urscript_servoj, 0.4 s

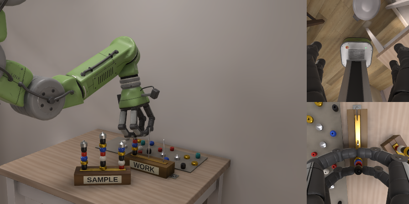R joints 48 -22 66 68 109 143 -68, 294 -521 916, -16 -18 -97, -75 66 0, 0, tips 18 -8 130, 18 5 130, -18 14 130, -18 -13 130. L joints -29 -13 87 38 120 148 -121, 459 -10 987, 0 0 -100, 0 -100 0, 126, tips 18 74 147, 18 -74 147, -18 -74 147, -18 74 147. Torso joints 743. Base. Camera -658 -377 1253, 96 -18 -23, -18 -98 3
servoj([0.8299, -0.3828, 1.1575, 1.1868, 1.8993, 2.4957, -1.1801]) # right
rq_move(255) # right
set_thumb([0.018, -0.008, 0.130]) # right
set_index([0.018, 0.005, 0.130]) # right
set_middle([-0.018, 0.014, 0.130]) # right
set_ring([-0.018, -0.013, 0.130]) # right
servoj([-0.5002, -0.2198, 1.5224, 0.6615, 2.0959, 2.5774, -2.1162]) # left
rq_move(0) # left
set_thumb([0.018, 0.074, 0.147]) # left
set_index([0.018, -0.074, 0.147]) # left
set_middle([-0.018, -0.074, 0.147]) # left
set_ring([-0.018, 0.074, 0.147]) # left
set_torso([0.743])
set_base([0.000, 0.000, 0.0000])

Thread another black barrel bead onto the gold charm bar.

servoj([0.8293, -0.3816, 1.1402, 1.1961, 1.9108, 2.4808, -1.1669]) # right
rq_move(197) # right
set_thumb([0.018, -0.022, 0.131]) # right
set_index([0.018, 0.022, 0.131]) # right
set_middle([-0.018, 0.023, 0.131]) # right
set_ring([-0.018, -0.023, 0.130]) # right
set_base([0.000, 0.000, -0.0001])
